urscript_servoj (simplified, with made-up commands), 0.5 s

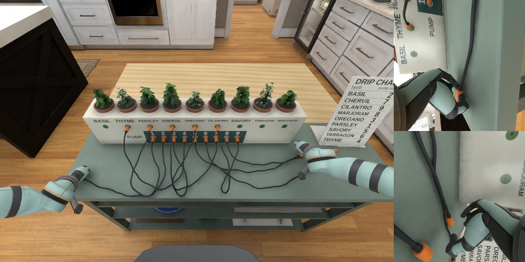R joints 39 69 -67 91 18 -54 61, 515 -455 806, 19 -61 -76, 95 30 0, 27, tips 13 12 91, 13 67 92, 5 36 62. L joints 43 78 -92 105 1 -59 90, 418 462 781, 23 61 -76, -94 34 -1, 2, tips 15 -29 90, 16 -50 91, 5 -38 53. Torso joints 286. Base. Head 0 45. Camera 115 -1 1412, 65 0 -76, 0 -100 0
right: servoj([0.6734, 1.1977, -1.1781, 1.5918, 0.3207, -0.9418, 1.0673])
right: rq_move(168)
right: set_thumb([0.013, 0.012, 0.091])
right: set_index([0.013, 0.067, 0.092])
right: set_middle([0.005, 0.036, 0.062])
left: servoj([0.7542, 1.3688, -1.6108, 1.8254, 0.0168, -1.0319, 1.5766])
left: rq_move(247)
left: set_thumb([0.015, -0.029, 0.090])
left: set_index([0.016, -0.050, 0.091])
left: set_middle([0.005, -0.038, 0.053])
set_torso([0.286])
set_base([0.000, 0.000, 0.0000])
set_head([-0.0001, 0.7780])

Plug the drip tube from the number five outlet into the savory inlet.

right: servoj([0.6822, 1.2131, -1.1736, 1.6134, 0.3468, -0.9544, 1.0560])
right: rq_move(202)
right: set_thumb([0.014, 0.021, 0.090])
right: set_index([0.014, 0.058, 0.092])
left: servoj([0.7518, 1.3633, -1.6132, 1.8170, 0.0154, -1.0291, 1.5765])
left: rq_move(255)
left: set_thumb([0.017, -0.044, 0.081])
left: set_index([0.018, -0.034, 0.081])
left: set_middle([0.005, -0.037, 0.053])
set_base([0.000, 0.000, 0.0001])
